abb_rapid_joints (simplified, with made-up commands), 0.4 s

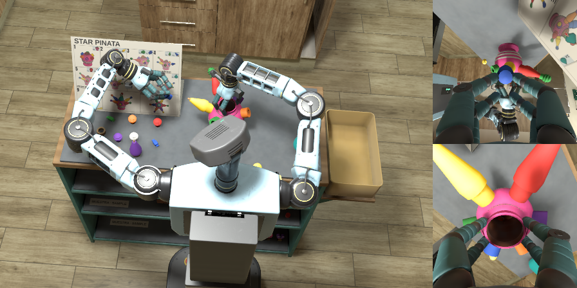R joints 112 11 -102 77 -67 87 -76, 488 4 1032, 0 0 -100, 76 -65 0, 53, tips 18 -35 131, 19 35 131, -19 35 131, -19 -34 131. L joints 103 64 -99 81 -30 84 8, 494 235 1082, -9 -82 -56, 99 -11 0, 20, tips 19 19 131, 19 -17 131, -19 -16 130, -19 16 130. Torso joints 674. Base. Camera -635 45 2566, 53 -1 -85, 5 -100 4
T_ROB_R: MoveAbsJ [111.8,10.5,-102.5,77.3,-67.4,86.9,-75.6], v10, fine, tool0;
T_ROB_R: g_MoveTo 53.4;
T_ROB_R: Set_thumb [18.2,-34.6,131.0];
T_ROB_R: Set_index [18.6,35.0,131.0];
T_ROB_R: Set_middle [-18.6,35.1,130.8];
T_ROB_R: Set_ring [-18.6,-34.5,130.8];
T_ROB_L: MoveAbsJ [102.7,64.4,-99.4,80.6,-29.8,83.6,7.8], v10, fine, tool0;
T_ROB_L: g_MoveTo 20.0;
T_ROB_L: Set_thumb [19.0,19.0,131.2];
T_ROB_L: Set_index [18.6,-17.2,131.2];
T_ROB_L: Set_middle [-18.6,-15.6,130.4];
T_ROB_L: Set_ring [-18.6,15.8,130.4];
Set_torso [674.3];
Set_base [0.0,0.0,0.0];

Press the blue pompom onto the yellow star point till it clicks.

T_ROB_R: MoveAbsJ [111.3,10.3,-102.8,77.2,-67.7,86.5,-75.8], v10, fine, tool0;
T_ROB_R: g_MoveTo 38.5;
T_ROB_R: Set_thumb [18.1,-22.7,129.5];
T_ROB_R: Set_index [20.6,15.0,127.0];
T_ROB_R: Set_middle [-16.6,13.9,126.7];
T_ROB_R: Set_ring [-16.6,-15.1,127.4];
T_ROB_L: MoveAbsJ [101.7,60.3,-100.5,75.4,-22.6,82.2,5.1], v80, fine, tool0;
T_ROB_L: g_MoveTo 17.2;
T_ROB_L: Set_thumb [19.0,17.8,131.0];
T_ROB_L: Set_index [18.6,-15.7,130.7];
T_ROB_L: Set_middle [-18.6,-17.0,130.9];
T_ROB_L: Set_ring [-18.6,16.4,130.4];
Set_torso [673.0];
Set_base [-0.1,0.0,0.0];
